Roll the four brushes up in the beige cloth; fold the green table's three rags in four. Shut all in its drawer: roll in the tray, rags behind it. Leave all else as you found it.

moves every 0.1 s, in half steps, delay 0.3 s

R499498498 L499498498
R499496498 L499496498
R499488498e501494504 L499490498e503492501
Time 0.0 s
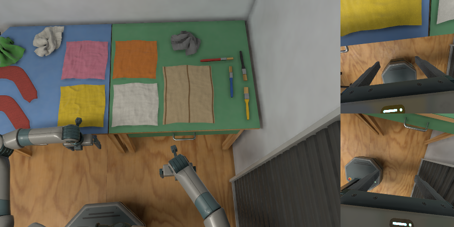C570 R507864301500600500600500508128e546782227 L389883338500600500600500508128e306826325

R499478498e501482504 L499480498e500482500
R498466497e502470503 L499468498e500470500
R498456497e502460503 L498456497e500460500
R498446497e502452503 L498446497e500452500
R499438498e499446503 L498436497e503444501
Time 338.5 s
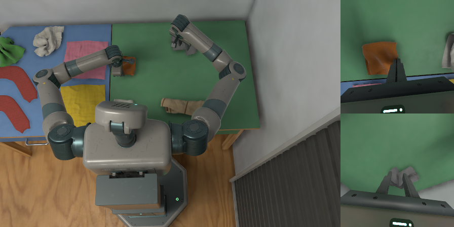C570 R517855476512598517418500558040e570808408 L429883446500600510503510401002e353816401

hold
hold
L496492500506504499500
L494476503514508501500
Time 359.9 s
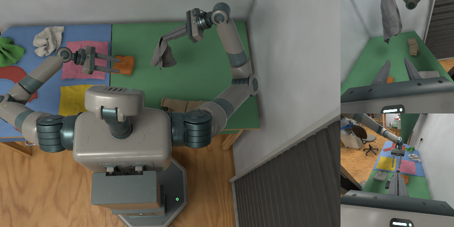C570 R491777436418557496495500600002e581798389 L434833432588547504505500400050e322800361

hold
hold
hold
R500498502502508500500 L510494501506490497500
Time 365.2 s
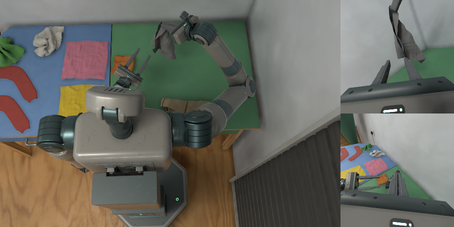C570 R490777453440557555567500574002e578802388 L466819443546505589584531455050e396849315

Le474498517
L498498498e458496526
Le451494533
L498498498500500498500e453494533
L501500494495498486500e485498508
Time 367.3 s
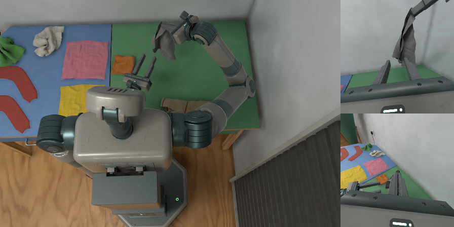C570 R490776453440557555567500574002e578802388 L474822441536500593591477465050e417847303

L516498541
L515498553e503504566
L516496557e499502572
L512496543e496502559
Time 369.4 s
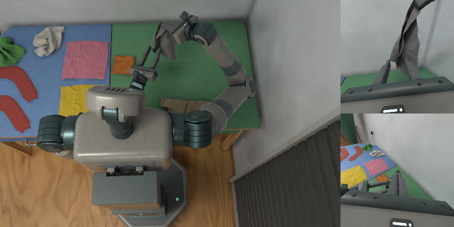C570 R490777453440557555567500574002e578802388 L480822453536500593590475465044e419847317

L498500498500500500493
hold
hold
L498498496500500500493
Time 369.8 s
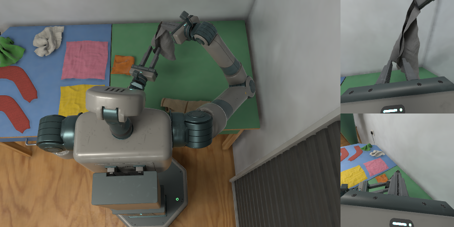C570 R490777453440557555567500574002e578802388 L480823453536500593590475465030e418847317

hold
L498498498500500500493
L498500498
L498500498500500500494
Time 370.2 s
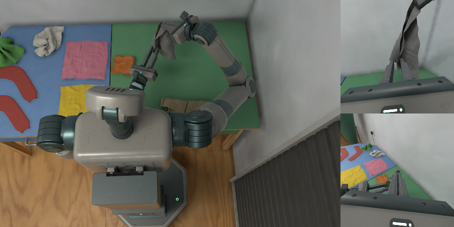C570 R490777453440557555567500574002e578802388 L480823453536500593590475465023e418847317

hold
hold
hold
L498498498502500500497
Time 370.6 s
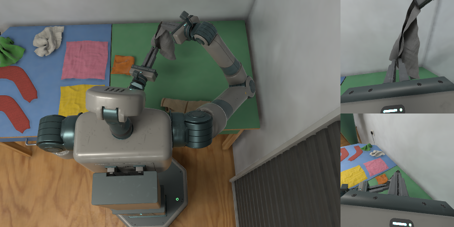C570 R490777453440557555567500574002e578802388 L480823453536500593590475465010e418847317

hold
L498498498500500500497
hold
hold
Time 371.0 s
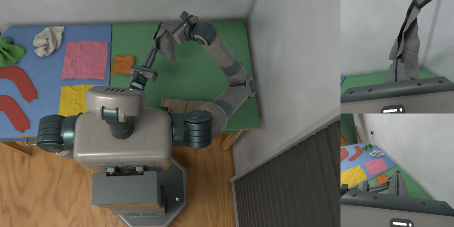C570 R490777453440557555567500574002e578802388 L480823453536500593590475465004e418847317

hold
hold
hold
R504504496500494498500 L487494493499510506500
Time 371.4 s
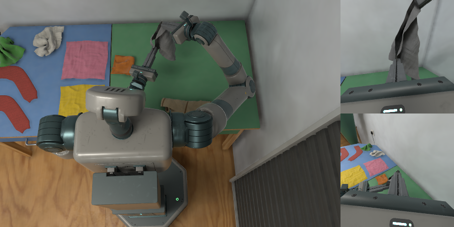C570 R490777453440557555567500574002e578802388 L480823453536500593590475465002e418847317

R512512495500488498500 L479492488497518512500
R517518492500482496500 L468488485496526519500
R517520492500482496500 L468488483494530519500
R517520492500482496500 L470488483492532521500
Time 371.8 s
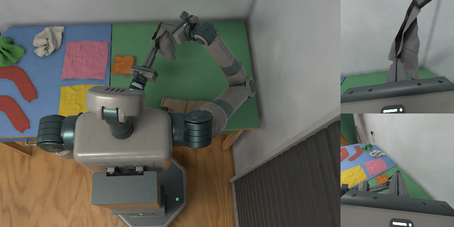C570 R491777453438558554565500576002e579802387 L478823452540502592590477462002e412848320

R519520492498482496500 L472488485492532521500
R519522492498480496500 L472488485494530521500
R519520492497480494500 L474488484494530521500
R517522492499480494500 L477486486494530521500
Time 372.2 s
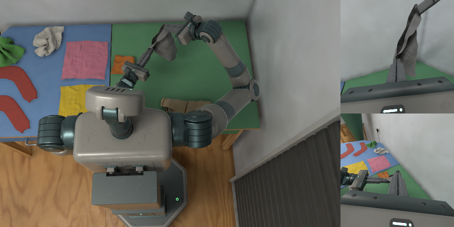C570 R494781452434559546557499582002e584802383 L473821450554511584584485448002e385846334

R517520492499482494500 L477486488492530521500
R518522494500482496500 L479486490492530521500
R517522492500482496500 L481486490492530521500
R517522492498480496500 L485484491494532521500
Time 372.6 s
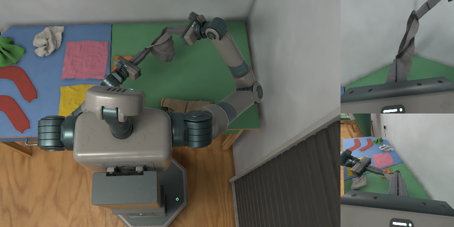C570 R498785451431562538547498588002e587801380 L469819448565520573576493435002e364837349

R517522492498480496500 L487484493492532521500
R518522494498480496500 L489484495492530521500
R518524494500480496500 L489484495492530521500
R518524494499480494500e496502502 L491484495492530521500
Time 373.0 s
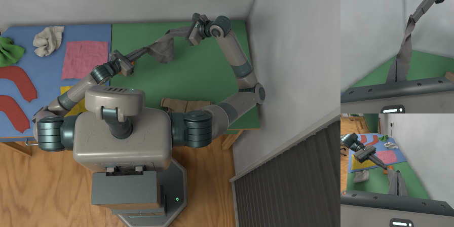C570 R500789451429563531538498592002e589800379 L467817447572530562566498425002e348822364

R515524492499480494500e496502504 L492484497494530521500
R516524494499482494500 L492482497494530521500
R516524494500482496500 L492482497494530521500
R518524494498482496500 L492482497492530521500
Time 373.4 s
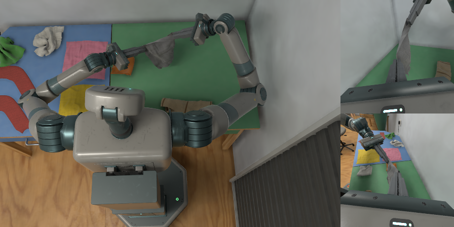C570 R504793450427565521526498597002e589800378 L465815447578543546550502414002e340806377

R518526494497480494500 L494482497492530521500
R518526494499480494500 L496480496492530521500
R518526494499480494500 L496480496492530521500
R518526494499480494500 L496478496494530521500
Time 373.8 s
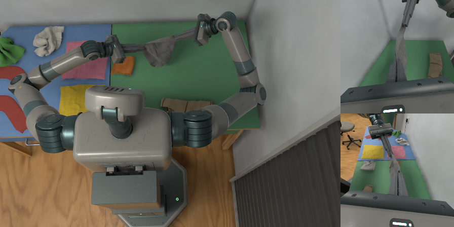C570 R506797449427567514517498599002e589800379 L464812447579552533537503407002e337791387

R518526494497480494500 L496478496494530521500
R518528496497482494500 L496478496494530521500
R518528496499482494500 L496480496494528519500
R514520497499488494500 L494484497495520515500
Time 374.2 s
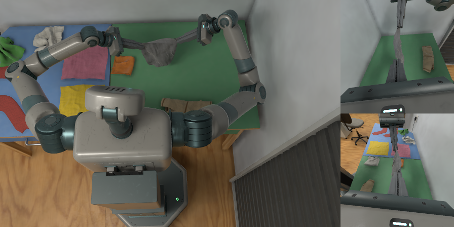C570 R508802449427568505505499600002e589799380 L464809447576563517520503402002e340781396

hold
hold
hold
hold
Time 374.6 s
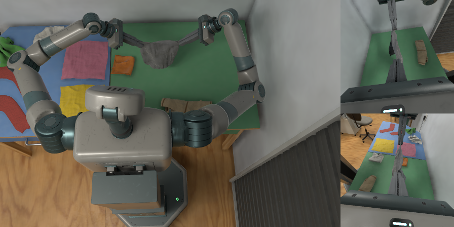C570 R510806449428569497496500600002e588799381 L464806447571570504506501400002e344775401

hold
L494498501
hold
hold
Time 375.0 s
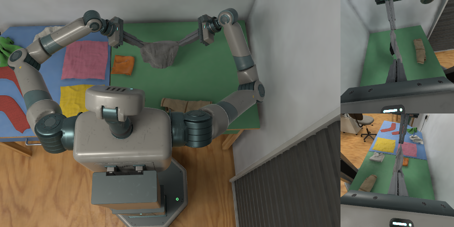C570 R510806448428570497495500600002e588799381 L464806446570571504505500400002e344775402

hold
hold
hold
hold
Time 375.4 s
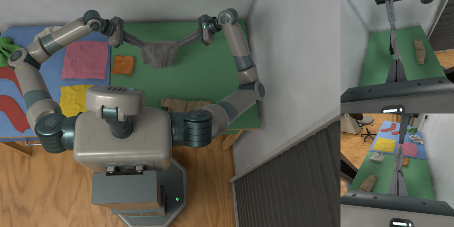C570 R510806449428570497495500600002e588799381 L464806447570571504505500400002e345775402

hold
hold
hold
hold
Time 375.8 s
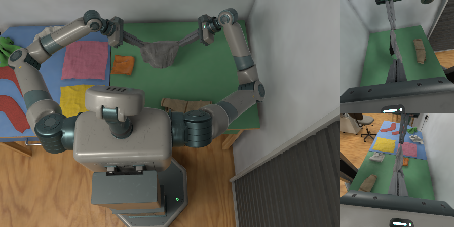C570 R510806448428570497495500600002e588799381 L464806447570571504505500400002e345775402

hold
hold
hold
hold
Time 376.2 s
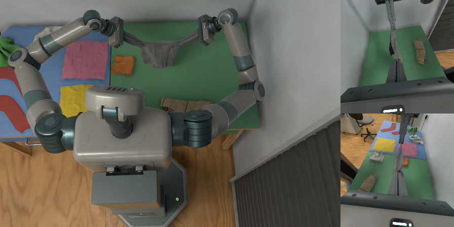C570 R510806448428570497495500600002e588799381 L464806447570571504505500400002e345775402

hold
R494498499
R482498498498504496500
R481498496487514495500
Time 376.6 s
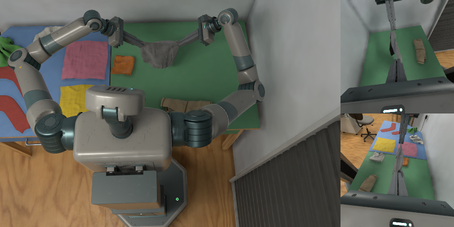C570 R510806448428570497495500600002e588799381 L464806447570571504505500400002e345775402

R488498497471528495500
R496498496453548497500
R498498498437564496500
R500498496423578498500
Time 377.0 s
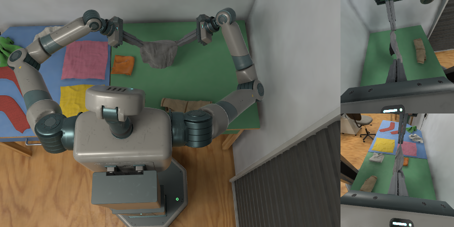C570 R508806448429571497502506600002e587799382 L464806447570571504505500400002e344775401

R500498496413586497500
R500498496407592497500
R498498498407594495500
R498498498407594495500
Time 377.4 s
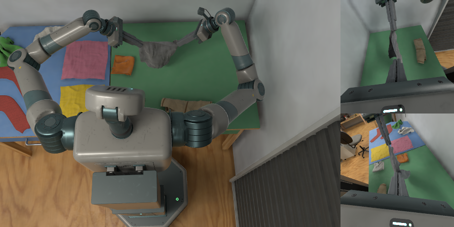C570 R508807448429571497545548575002e588798382 L464806447570571504505501400002e344775401

R498496498407594495500
R498498498405594497500
R500498498405596497500e500498502
R500498498405596497500
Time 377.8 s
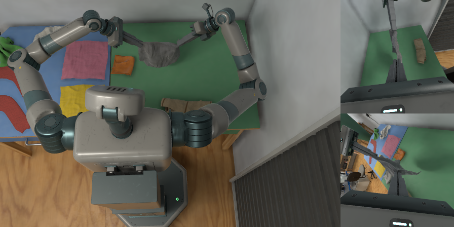C570 R508806448430571497570570518002e589796382 L464806447570571504505501400002e344775401

R500498496407594497500
R498498496409592497500
R498498496413588497500
R498498498421580498500
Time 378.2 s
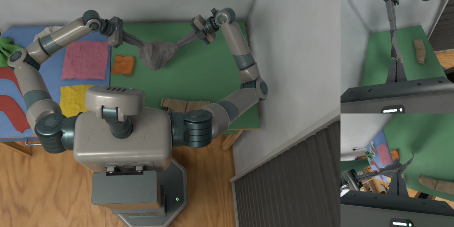C570 R508807448429571497560558444002e590796382 L464806447570571504505500400002e344775401

R498498498431568497500
R498498498445554497500
R500496498460540498500
R500498498476526498500
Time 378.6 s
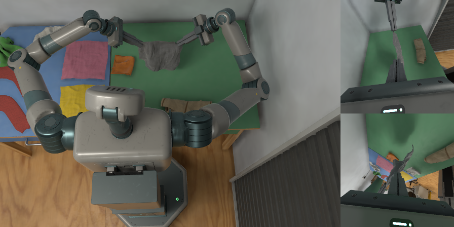C570 R508807448429571497520516403002e591794381 L464806447570571504505501400002e344775401

hold
R498498496496504500500
hold
hold
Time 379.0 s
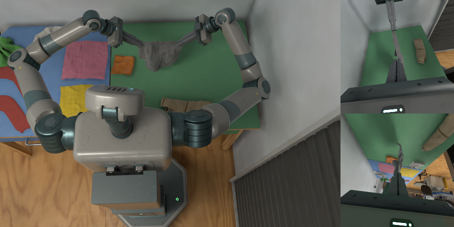C570 R508807449429571497506502400002e592793382 L464806447570571504505501400002e344775401

hold
hold
hold
R498498498
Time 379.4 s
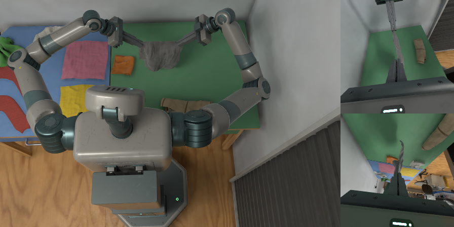C570 R508807448429571497506502400002e592793382 L464806447570571504505501400002e344775401

hold
hold
R498498498
hold
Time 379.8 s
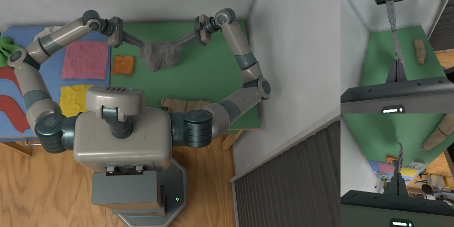C570 R507807448429571497506502400002e592794382 L464806447570571504505501400002e344775401

hold
R498496498
hold
hold
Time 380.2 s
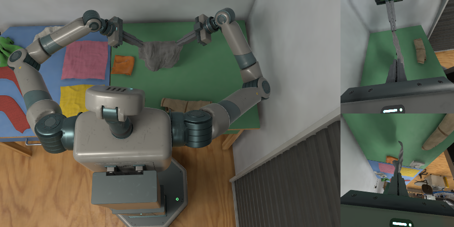C570 R507807449429571497506502400002e592794382 L464806447570571504505501400002e344775401

hold
hold
hold
hold
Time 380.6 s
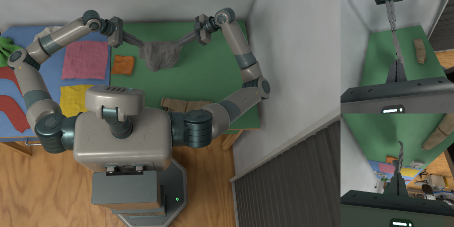C570 R507806449429571497506502400002e592793382 L464806447570571504505501400002e344775401

hold
hold
hold
hold
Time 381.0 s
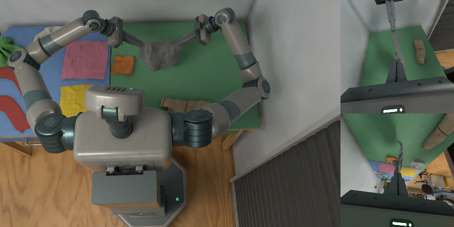C570 R507806449429571497506502400002e592793382 L464806447570571504505501400002e344775401

hold
hold
R506512475500502498500 L499512474
R513526452500502496500 L501526454500500502500
R520536438499502494500 L502536438498500504500
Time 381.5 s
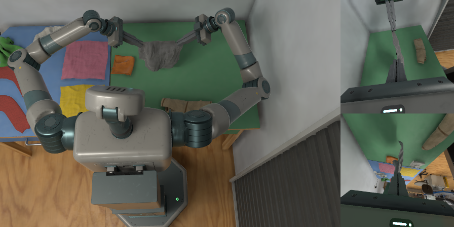C570 R507806449429571497506502400002e592793382 L464806447570571504505501400002e344775401

R520538438497500494500 L502538440
R519538450497500494500 L501538450499502506500
R516540460 L500540460
R511540473500502496500 L499540472
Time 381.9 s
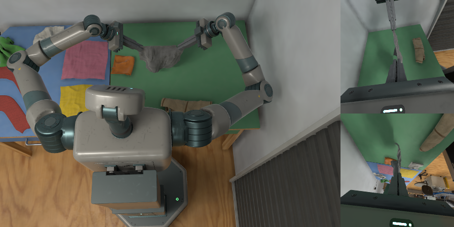C570 R510811442431572498505502400002e597795374 L464810440569572504505500400002e342778399

R506540481 L498540480500500504500
R503540492500500496500 L497540492500500504500
R500540504 L496538504
R500540518 L496540517
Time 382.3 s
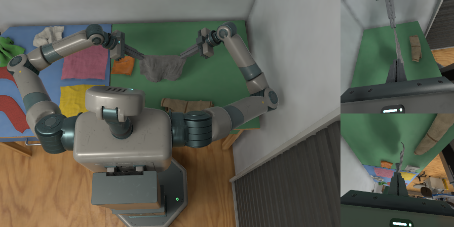C570 R512818436432574497505501400002e600796368 L464817434568574503505500400002e342781397

R499540528 L495540529500500502500
R498540536500502496500 L493540535
R496540541 L494540541
R496538543 L492538543
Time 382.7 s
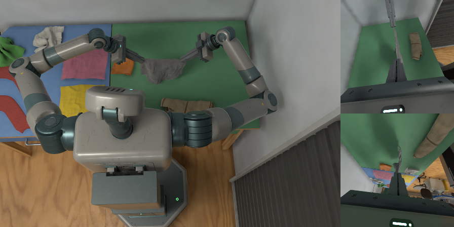C570 R512825438433574497505500400002e598798368 L464825436566575503505500400002e343784397

R496536543 L492538545500500502500
R496536545502500498500 L492536545
R496534545 L494536545
R496534545 L492534545e521506510
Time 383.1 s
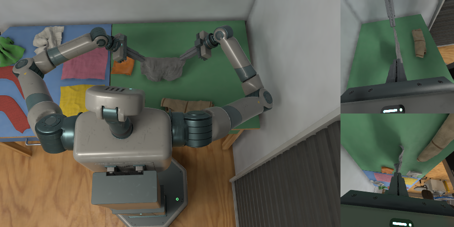C570 R512831444434575497505500400002e593801372 L464831442566575503505500400002e346786397

R496534545 L492534545
R495534547 L493532547
R495534547 L493532549
R495532549500502496500 L493532551500500502500
